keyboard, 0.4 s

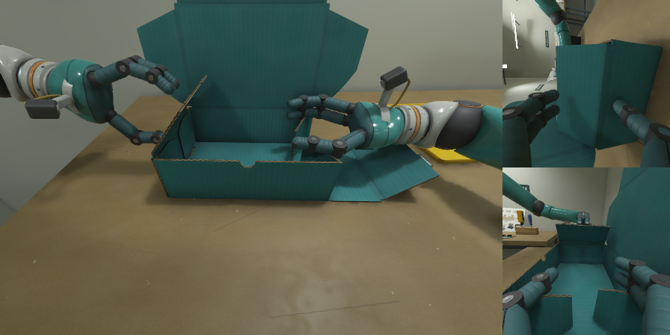R 78 147 284, -100 3 7, 7 -10 99, 76, tips 0 -47 145, 12 46 147, -12 46 146. L -134 128 285, 96 26 -3, -26 96 0, 73, tips 0 46 145, 12 -45 147, -12 -45 147. Base. Head 0 40. Camera 235, 0 64 77, 100 0 0

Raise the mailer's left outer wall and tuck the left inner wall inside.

R> z4 middle 0 1 1 L> d13 f10 j21 x46 thumb 0 -27 -4 index 0 22 -2 middle 0 21 -2
